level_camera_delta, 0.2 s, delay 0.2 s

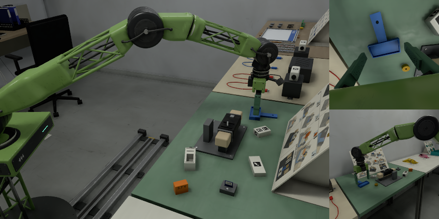R 356 603 1062, 0 100 0, -33 0 -94, 104. Base. Camera 648, -3 49 87, 100 6 0

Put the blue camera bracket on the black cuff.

R500513500500500500500 B500500500
